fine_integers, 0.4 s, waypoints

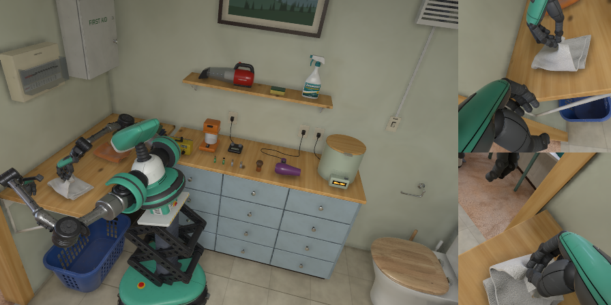R 471 138 976, 0 0 -100, 90 43 0, 0, tips 17 45 122, 21 58 125, 5 56 124, -13 53 122, -28 55 109. L 484 350 1004, 1 0 -100, -52 86 0, 44, tips 15 -18 125, 21 -76 125, 4 -76 125, -12 -77 121, -28 -78 109. Base. Camera -606 1178 2011, 18 -83 -52, -96 -28 10
47149,13836,97598,-16823,-26513,-69,0,1689,4488,12150,2108,5823,12515,456,5616,12352,-1259,5327,12192,-2798,5464,10922,48446,35008,100446,-8390,30189,-43,4365,1546,-1753,12451,2104,-7614,12522,415,-7621,12507,-1245,-7656,12149,-2775,-7837,10923,0,0,0

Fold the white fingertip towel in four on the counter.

47046,11610,97049,-17250,-26249,-76,0,1780,5736,11611,2027,4616,12059,474,5313,12222,-1260,5320,12193,-2798,5459,10923,48447,35002,100448,-8388,30190,-42,4336,1541,-1763,12452,2099,-7590,12520,418,-7627,12503,-1243,-7672,12151,-2776,-7854,10922,-2,1,0
